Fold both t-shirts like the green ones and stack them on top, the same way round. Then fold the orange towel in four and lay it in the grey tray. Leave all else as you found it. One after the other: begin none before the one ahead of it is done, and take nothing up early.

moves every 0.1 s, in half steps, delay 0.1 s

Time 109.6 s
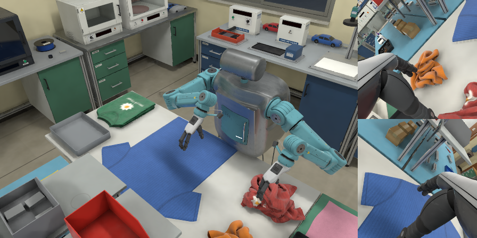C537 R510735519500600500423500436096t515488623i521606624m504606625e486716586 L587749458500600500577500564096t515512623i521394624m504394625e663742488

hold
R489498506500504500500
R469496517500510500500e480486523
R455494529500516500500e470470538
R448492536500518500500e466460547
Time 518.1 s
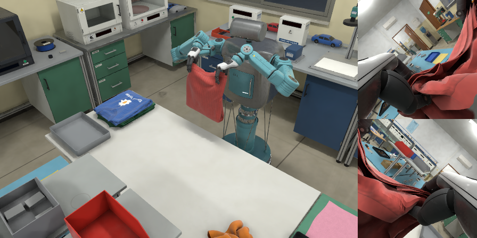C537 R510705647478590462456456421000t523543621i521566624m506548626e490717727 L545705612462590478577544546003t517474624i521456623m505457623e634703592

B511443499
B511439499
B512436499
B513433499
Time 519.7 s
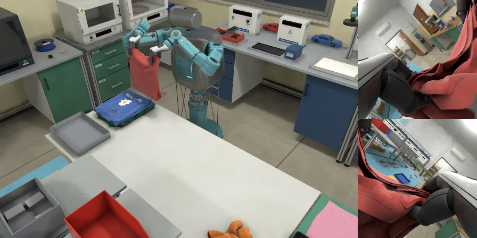C537 R414705711478590462455456422000t523543621i521566624m506548626e396717791 L449705676462590478578544545003t517474624i521456623m505457623e538703654

B507464499
B505470500
B504477500
B503484500
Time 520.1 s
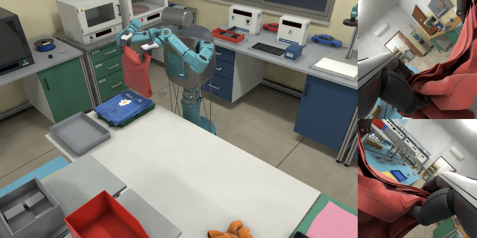C537 R400705720478590462455456422000t523543621i521566624m506548626e382717800 L435705685462590478578544545003t517474624i521456623m505457623e524703663

B502491500
hold
hold
hold
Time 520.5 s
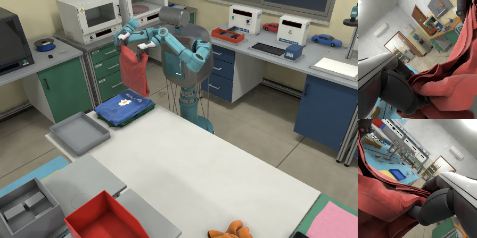C537 R396705723478590462455456422000t523543621i521566624m506548626e378717803 L431705688462590478578544545003t517474624i521456623m505457623e520703666

hold
hold
hold
hold
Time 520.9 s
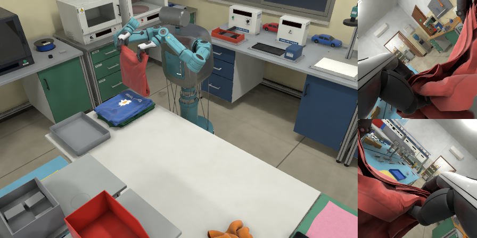C537 R397705723478590462455456422000t523543621i521566624m506548626e379717803 L432705687462590478578544545003t517474624i521456623m505457623e520703666

hold
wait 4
R509502506 L511502508
R518506511502500498500 L522504514500498498500
R524510514504498499500 L525508518503498496500
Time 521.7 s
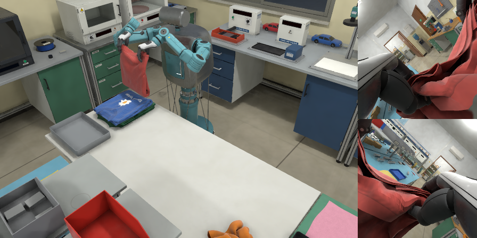C537 R398705723478590462455456422000t523543621i521566624m506548626e379717803 L433705688462590478578543545003t517474624i521456623m505457623e521703666

R524512516504498499500 L525512518503498496500
R523518518505500497500e497494508 L525518520503500496500
R523522518505500497500e495486515 L523522520503500494500
R520530517505500497500e495496517 L519530519503500494500
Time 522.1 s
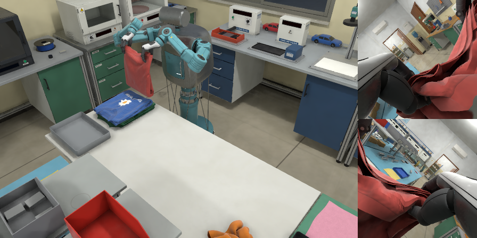C537 R403709727480591465455459421000t523543621i521566624m506548626e378716803 L438709692465591480579541546003t517474624i521456623m505457623e522704665

R516538517505500495500 L516538517503498494500
R507546507507500495500 L507544507503500492500
R498548498509500495500 L498548498506500491500
R486544486509500495500 L488544486505500493500
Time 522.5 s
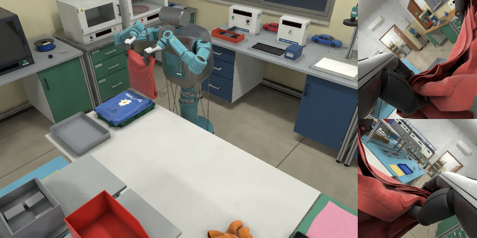C537 R406717730482593468454464419000t523543621i521566624m506548626e378718806 L441717695469593482580536548003t517474624i521456623m505457623e523706665

R477536476507500497500 L477538476503500492500
R471532469507500497500 L469534469503500492500
R465532464507500497500 L463532466503500494500
R463532464507500495500 L463532464505500493500e494512501
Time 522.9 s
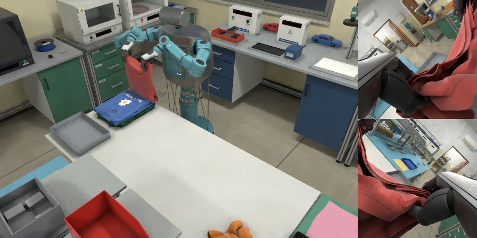C537 R401725724485595474453470417000t523543621i521566624m506548626e378723806 L436725690474595484582530549003t517474624i521456623m505457623e522711665

R463532464507500495500 L465532464505500493500
R465534464507500497500 L465532464503500494500t501470490
R465536464507500497500 L465534464503500494500
R465536464505500497500 L465536466503500492500
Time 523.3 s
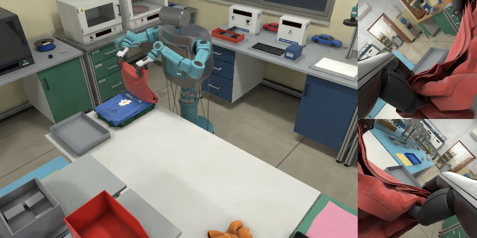C537 R393733717488597479453476415000t523543621i521566624m506548626e379726805 L428733682479597487583524550003t517474624i521456623m505457623e520714665

R467538466505500497500 L467538466505500493500
R469540469507500497500 L467540468505500495500t501470489
R469540469507500497500 L469540467503500494500
R469540467505500495500 L469542469503500494500
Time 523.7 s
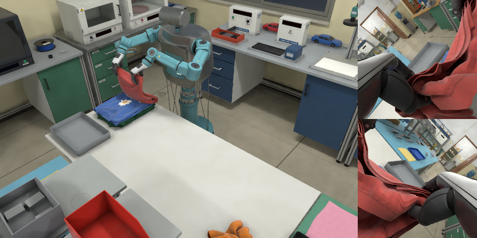C537 R386741709491598484452482414000t523543621i520566624m506548626e381729802 L421741675484598491584518550003t518474624i521456623m505457623e516718666

R467540466505500495500 L469540469503500494500
R469540469507500497500 L469538469503500494500
R470538471507500497500e507500479 L471538469505500493500e476506508
R472538471507500497500e508498477 L470540471505500493500e476504510
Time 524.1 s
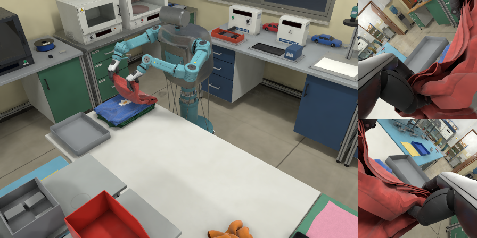C537 R380750703494599489452488413000t523543621i520566624m506548626e383731797 L415750668489599494585512551003t518474624i521456623m505457623e512721668

R470536471507502497500 L470536471503500494500
R472536471507500497500 L472536473503500494500
R474536472507500495500 L474536474503500492500
R476534474507500495500 L476534474503500492500
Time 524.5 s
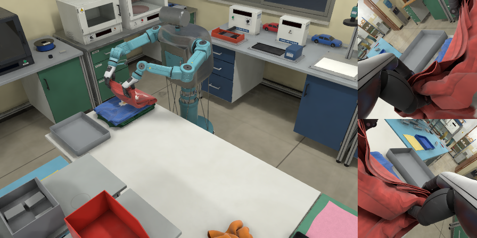C537 R374758697497600495452494413000t524543621i520566624m506548626e385731792 L409758662495600497586506551003t518474624i521456623m505457623e506722671

R476532476507500497500 L476532476503500492500
R477530478507500497500 L477530478503500494500
R479528478507500497500 L479530478505500495500
R481528481507500497500 L481528479505500493500
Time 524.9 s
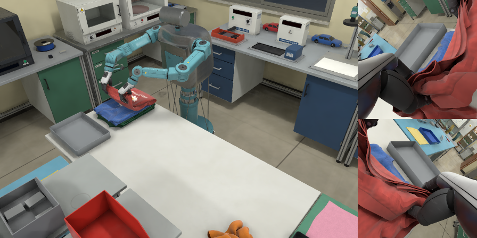C537 R369765692501600500451501413000t524543621i520566624m506548626e389730785 L404765657500600500586500551003t518474624i521456623m505457623e498724675

R483526481507502497500 L482526483503500492500
R484524483507502497500 L482522485503500494500
R486520486505500497500 L486520486503500494500
R491512491 L491512491
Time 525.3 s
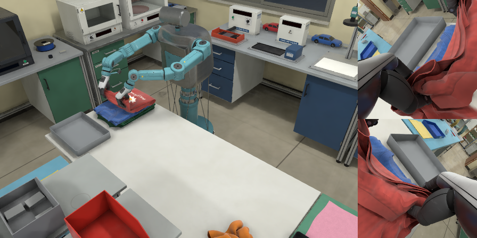C537 R365770688503600506451507413000t524543621i520566624m506548626e394729777 L401770654505600504586494551003t518474624i521456623m505457623e491724680

hold
hold
hold
hold
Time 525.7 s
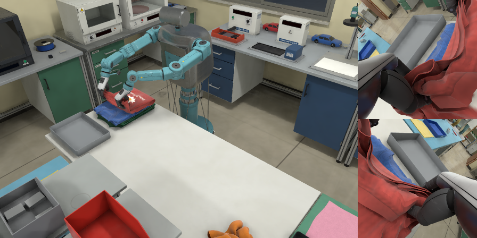C537 R365771687504600506451507413000t524543621i521566624m506548626e396728774 L400771653506600504586493551003t518474624i521456623m505457623e488724682

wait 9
R502500502 L502500502 B501500500
R503500505 L505500505 B503500500
R507500507 L507502507 B505500500
R509500509 L509502508 B506500501
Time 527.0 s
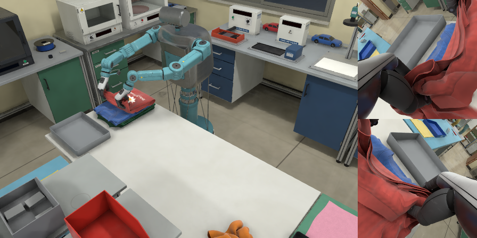C537 R365771688504600506451507413000t524543621i521566624m506548626e395728775 L400771653506600504586493551003t518474624i521456623m505457623e488724681

R510500512 L510500512 B508500501
R514500516 L514500514 B510500501
R516500517 L516502517 B512500500
R517502519 L517500519 B513500500
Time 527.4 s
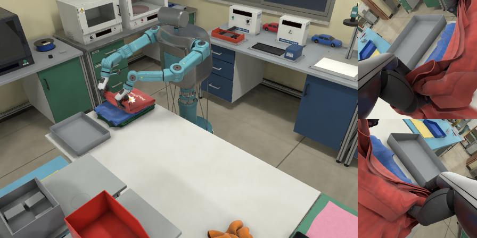C537 R365771687503600506452507413000t524543621i520566624m506548626e390731776 L400771653506600503586493551003t518474624i521456623m505457623e490725676

R519500521500502500500 L517498521 B514500501
R521500524 L519500521e525500486 B514500501
R521500524 L521502522e525500486 B515500501
R521500524 L521500524e524502488 B516500501
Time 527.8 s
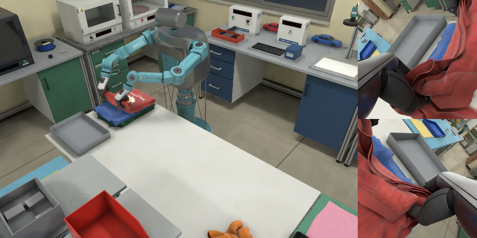C537 R365771687503600506451506413000t524543621i520566624m506548626e382734777 L400771653506600503586493551003t518474624i521456623m505457623e491726668

R521500524 L521500524e522504489 B516500501
R521500524 L521500524e522504489 B516500501
R521500524e488502522 L521500524e520504489 B515500501
R521500524 L519500521500502500500e518502491 B515500501
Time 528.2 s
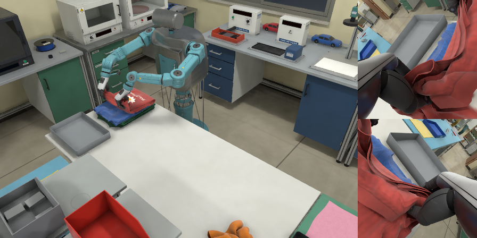C537 R365771687503600506451506413000t524543621i521566624m506548626e375736777 L400771653506600503585493551003t518474624i521456623m505457623e491727661

R519500523 L519500521 B514500501
R517500519 L517500519 B513500501
R516500517 L516500517 B512500501
R514498514 L514498514 B510500501
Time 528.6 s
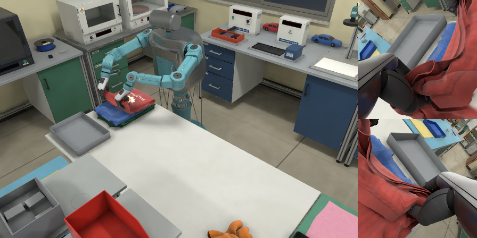C537 R364771687503600506451507413000t524543621i520566624m506547626e369737777 L400771653506600503586493551003t518474624i521456623m505457623e491728655

R512500514 L512500512 B508500501
R510500512 L510500512 B507500500
R507500507 L507500509 B506500500
R503500505 L503500505
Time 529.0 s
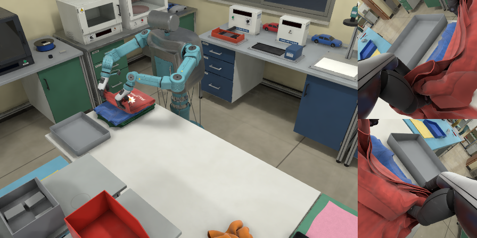C537 R365771687503600506452507413000t524543621i520566624m506547626e365738776 L400771652506600503586493551003t518474624i521456623m505457623e490728651

hold
hold
hold
hold
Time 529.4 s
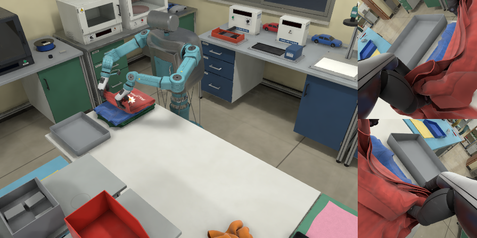C537 R365771687503600506452507413000t524543621i520566624m506547626e365738776 L400771653506600503586493551003t518474624i521456623m505457623e490728650

hold
hold
R497504495504500499500 L496504497503500496500
R495510493507500497500 L493510495503500492500
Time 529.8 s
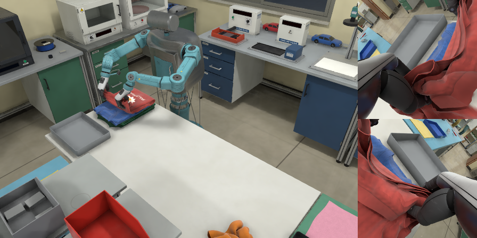C537 R365771687504600506452507413000t524543621i520566624m506547626e365738776 L400771653506600504586493551003t518474624i521456623m505457623e490728650

R493512491509502495500 L491512492505500493500
R493510493509502495500 L493512493505500493500
R497506493
L498502500
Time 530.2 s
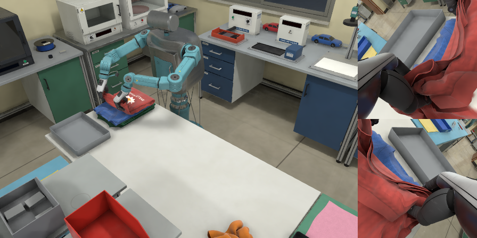C537 R364774685507599512452514414000t524543621i520566624m506547626e366737773 L399774651512599507585486551003t518474624i521456623m505457623e487728652

L500500500
hold
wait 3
R500502498496500501500t495513494i500496499m499491494 L498502498498500502500t500473491i498514492m500504497
R499502494491500503500t493498499i500502500m499506498 L497504493495500505500t499486496i500496500m499489501
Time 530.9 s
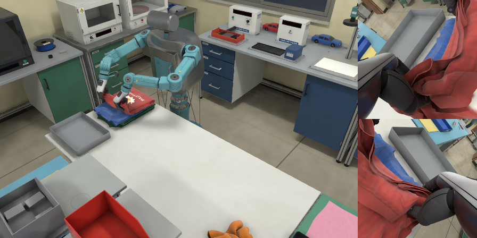C537 R364774685507599512452514414000t524543621i520566624m506547626e366737772 L399774651512599507585486551003t518474624i521456623m505457623e487728652

R497502491489498506500t492479503i500510501m499527502 L495504493492502511500t498504500i501474503m500474503
R497500491484496510500t492471504i501513502m500529502 L493502495492504515500t497512500i500470502m500470502
R496500489482494509500t493469503i501511501m501524499 L489500494491508517500t497517501i499475500m501472500
R494500485480490511500t498483501m500513498 L485498494489510520500t498512500i500482498m501484499
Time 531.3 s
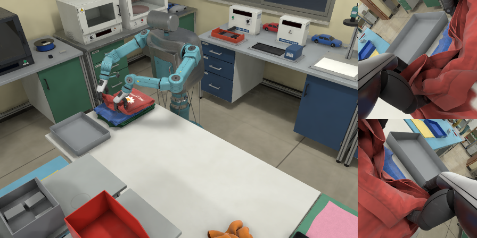C537 R363774683502600504452505412027t517529623i521574625m504568627e366739775 L397774650505600502586495550025t516476624i521436626m503436626e489730651

R491498478478488511500t499495500i500501500m500505498 L479498493488512522500t500504500i500492499m501493499
R490498472476488512500t500501500m500502500 L473498490488512524500i500497500m500499500
R489498468474486512500 L468498487488514526500
R488500464474486510500 L466500486490514527500
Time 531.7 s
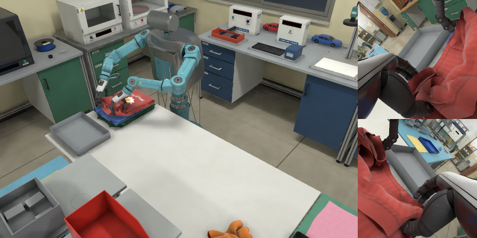C537 R361774678494599488460487409051t515513624i521579625m504579625e366742778 L392774648489599494590513542052t515487624i521420625m504420625e492733651

R486498461472486510500 L462500484490514527500
R486500459472486510500 L460502483490514527500
R487502457474486508500 L458502483492514525500
R485504455477486506500 L458502483494514523500
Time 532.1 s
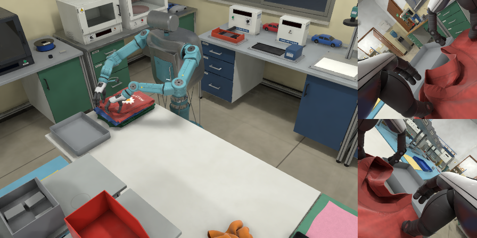C537 R358773669490594468471466410050t515514624i521579625m504579625e367746779 L383774644469594488589533531051t515486624i521421625m504421625e493737652

R484504459479488505500 L460502483495512521500
R484506463481490505500 L464506482495510519500
R483504465483492505500 L467506480495506517500e480502509
R481504467485496504500 L467506479495504515500e474498510
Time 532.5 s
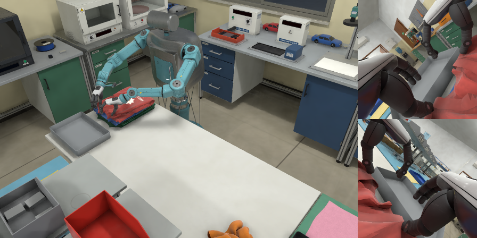C537 R355774660490588453481452415050t515514624i521579625m504579625e369747775 L374774641454588488585548521051t515486624i521421625m504421625e490740654

R479504468490498500500 L469502479498504510500e470492511
R478500470492498501500 L471500479499502506500e468484511
R477486476496500501500 L477488478
R478478484e497466479 L483480479
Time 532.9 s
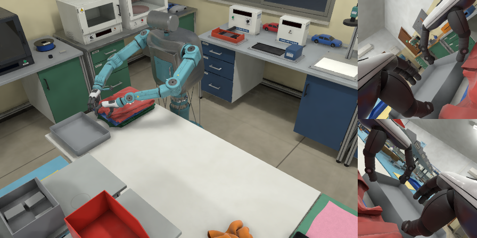C537 R351774652490583445484444419050t515514624i521579625m504579625e371744769 L367774636446584488582555518051t515486624i521421625m504421625e483738656

R483464491506504499500e494464485 L491464482501496496500
R484458497511508498500e494468489 L497458483502492490500
R492470499 L499470492
L500488498501498496500
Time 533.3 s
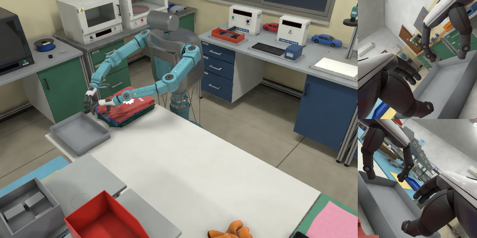C537 R347768650489585448481447417050t515514624i521579625m504579625e370737766 L365768632449585487583553521051t515486624i521421625m504421625e480730656

hold
hold
R496486514506504499500 L511486496503496494500
R492472525513508496500 L521470495506492489500
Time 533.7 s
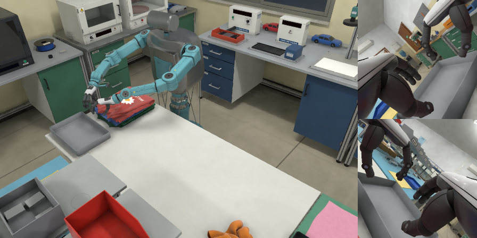C537 R346766650488585449481448417050t515514624i521579625m504579625e370737766 L365766632451586487583551521051t515486624i521421625m504421625e479728656

R490460535515512494500 L531458497506488487500
R493458541519514495500 L539458498505486485500
R494454550521514493500 L547454497507486481500
R497454554522514491500 L552454502509486479500
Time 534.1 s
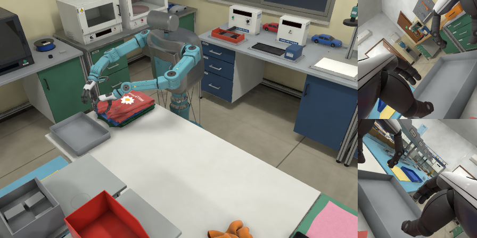C537 R344759658487591460472458414050t515514624i521579625m504579625e366732770 L372759631460591486585542530051t515486624i521421625m504421625e484723652

R502454563522514491500 L560454507509486479500e533452483
R507454570520514491500 L567454513509486481500
R514454579520514491500 L578454517509486481500
R521456584520514491500 L586458522509486481500
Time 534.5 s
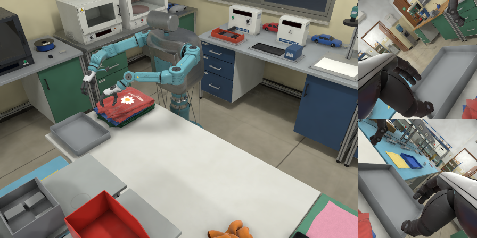C537 R345749672490596475461473412050t515514624i521579625m504579625e361725776 L385750632475596489587528542051t515486624i521421625m504421625e491714648

R528460590518514491500e482466550 L591462527509486481500
R532464592518514491500e484466550 L592464531509486481500
R532470588518512491500e488472547 L588468534511488482500
R535476585518510491500 L583476538511490483500
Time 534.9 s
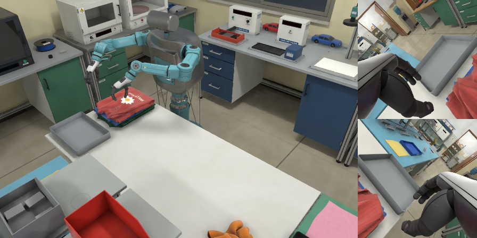C537 R350741691493599488450487414050t515514624i521579625m504579625e357719787 L405741638488599493584514552051t515486624i521421625m504421625e503707645

R536480579516508490500 L579480539508492485500
R537484575514506490500 L575484538508494487500e543482499
R536488568511506492500 L567488537508494487500e538482500
R535490562511506492500 L561492534508494489500e532488501
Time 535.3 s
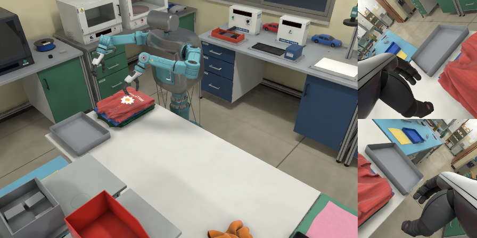C537 R358736709499600499444499417050t515514624i521579625m504579625e356715796 L422737646498600499581502558051t515486624i521421625m504421625e514703645

R532492554509504493500 L553494533508496491500e532490501
R528496543507502495500 L544496527507496493500
R516498525505502497500 L526498516
hold
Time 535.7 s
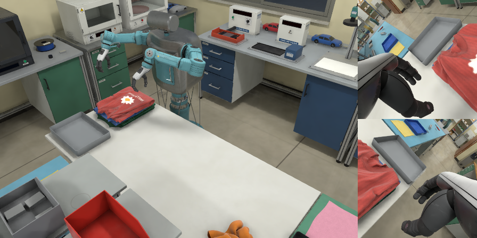C537 R365735721503600505441506419050t515514624i521579625m504579625e355714802 L434735653504600504579495561051t515486624i521421625m504421625e521700645

hold
L498500500500500498500
R502500500
hold
